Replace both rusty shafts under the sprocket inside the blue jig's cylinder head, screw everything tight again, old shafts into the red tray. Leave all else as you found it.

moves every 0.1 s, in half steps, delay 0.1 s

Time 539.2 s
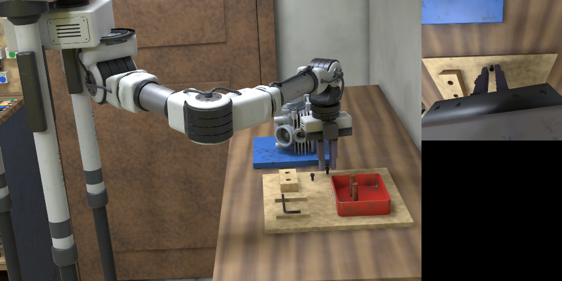C518 R555654644500600500599500513016e489597584

hold
hold
hold
R500500500500500500497
hold
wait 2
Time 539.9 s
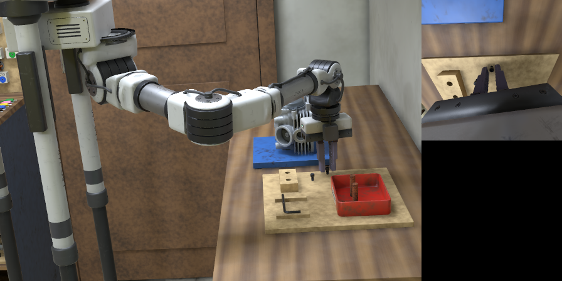C518 R555654644500600500599500513013e489597584

R500500500500500500497
hold
R500500500500500500497
hold
hold
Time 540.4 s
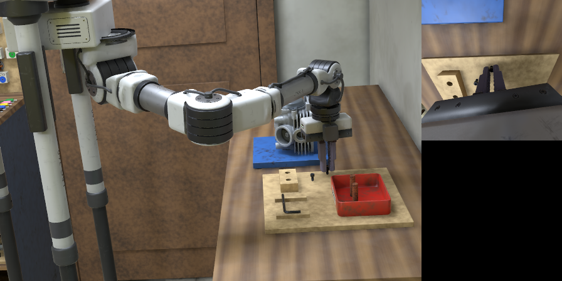C518 R555654644500600500599500513009e489597584

hold
R500498500
R500494500
R500490500
R500484500
R499468504
R495450511
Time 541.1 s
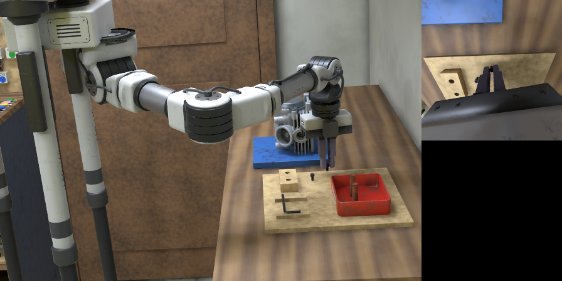C518 R556650644500600500599500513009e489595584

R488430528
R480416547
R472412563
R467416575e532444532
R466424583e531430535
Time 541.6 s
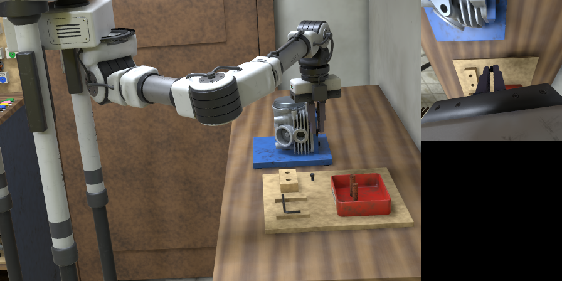C518 R550628658500600500599500513009e495585589

R465434585e526420538
R467452577e524442538
R472470562e523472534
R480492543e517488524
R488506526e511498515
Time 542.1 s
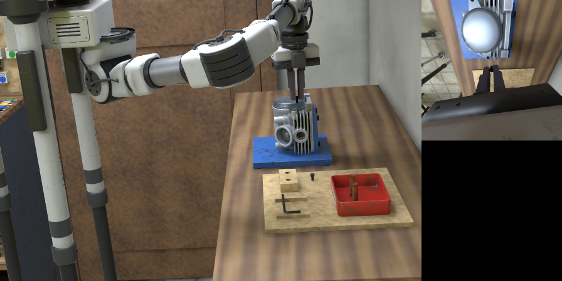C518 R542617675500600499599500513009e501572597

R495512513
R499510506
hold
R500502500
hold
hold
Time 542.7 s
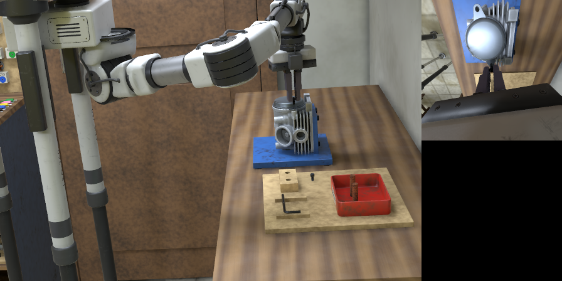C518 R541619678500600500599500513009e502573599

hold
R500504500
R500508498
R500510498
R500508500
R500506502
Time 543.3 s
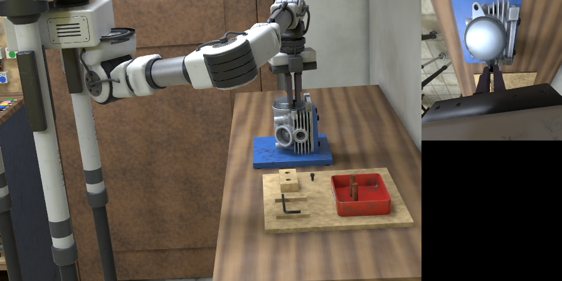C518 R541621678500600500599500513009e502574598

R500504500
R500504500
R500504500
R500504500
hold
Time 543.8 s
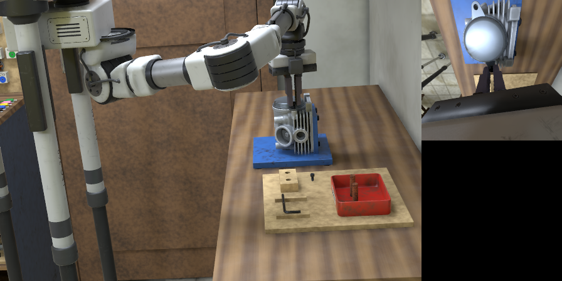C518 R541622678500600500599500513009e502574598

R500502500
hold
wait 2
R500504500
R500508500
hold
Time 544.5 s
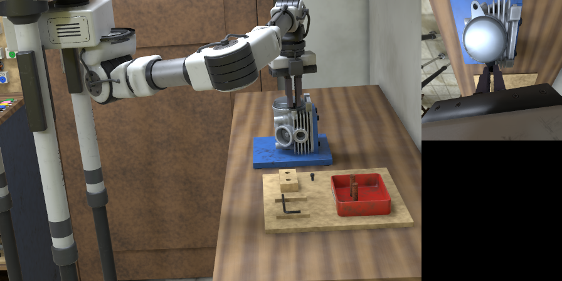C518 R541623678500600500599500513009e502575598

R500502500
hold
hold
R500502498500500500507
hold
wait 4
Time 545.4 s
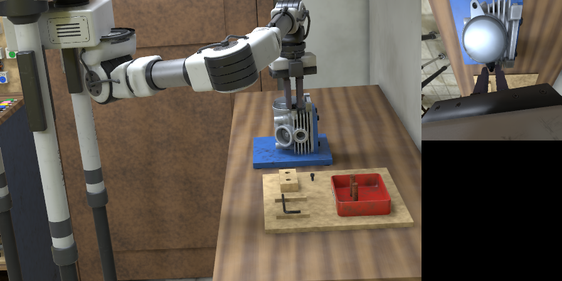C518 R541624678500600500599500513016e502575598

R500498502
hold
R500496500
R500492500
R500486500
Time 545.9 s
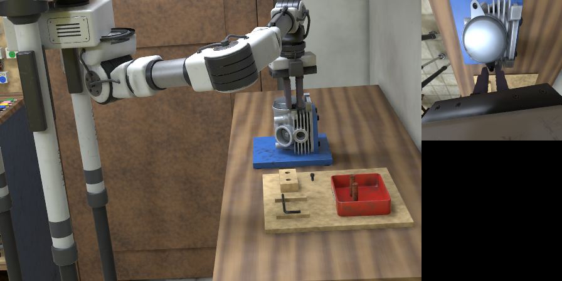C518 R541623678500600500599500513016e502575598

R500480500
R502472492
R502464480e488478491
R504478454e473490472
R507512422e456510449
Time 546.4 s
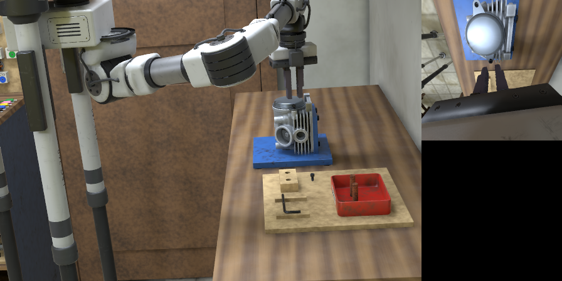C518 R542616673500600500599500513016e499572596

R510544400
R512566396
R511578404
R509584410e448546456
R507582420e451536463
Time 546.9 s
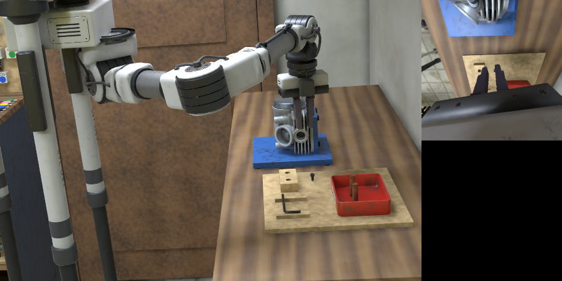C518 R544634647500600500599500513016e485584581

R505574438
R505556460
R503540478
R502526490
R501516496
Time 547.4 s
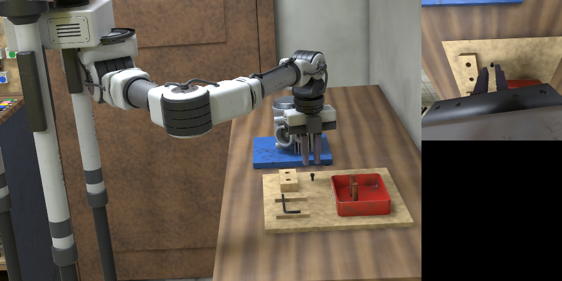C518 R545648636500600500599500513016e479591577

R500508498
hold
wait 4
R500508502
R500516502
R500520502
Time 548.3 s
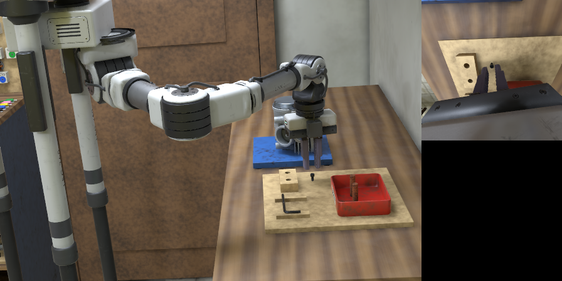C518 R545650636500600500599500513016e479592577

R500518502
R500514500
R500510500
R500508500
hold
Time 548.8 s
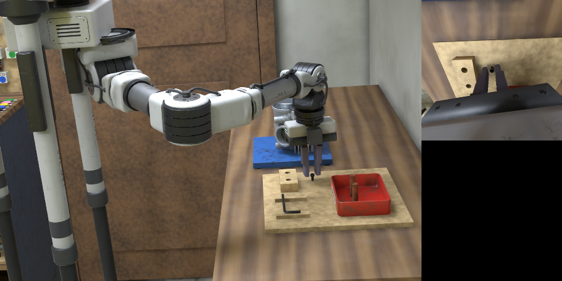C518 R545654636500600500599500513016e479594577

R500502500
hold
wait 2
R500500500502500500497
hold
R500500500500500500500
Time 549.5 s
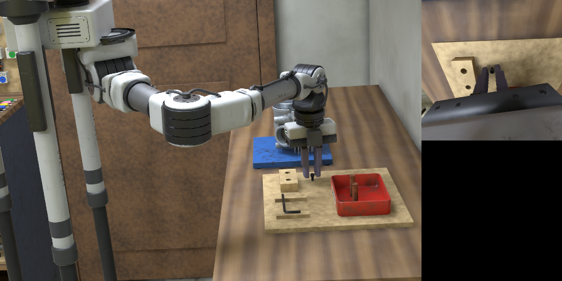C518 R545654636500600500599500513016e479595577

R500500500500500500497
hold
R500500500500500500497
hold
hold
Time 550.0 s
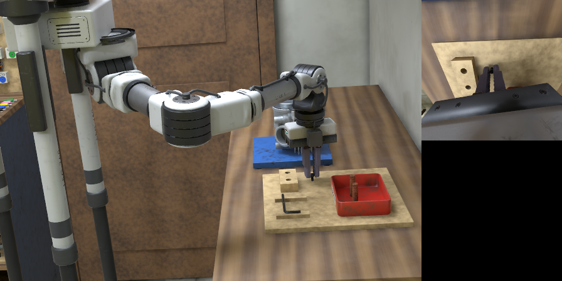C518 R545654636500600500599500513009e479595577

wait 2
R500498500
R500496500
R500490500
R500482500
R500468502e506476499
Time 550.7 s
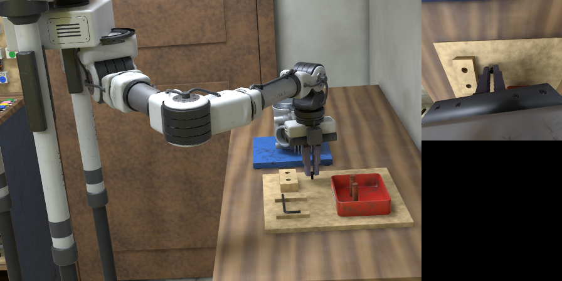C518 R545653637500600501599500513009e479594577

R499452506
R498428518
R497410534
R494406554e532446523
R493410572e542442534
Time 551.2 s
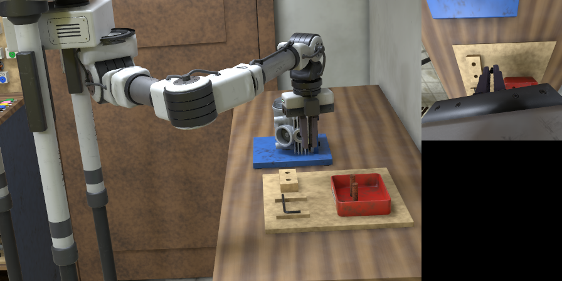C518 R545635642500600501599500513009e481586578

R489420588e550448544
R489432596
R488444604
R486454610e559466566
R488466614e558464574
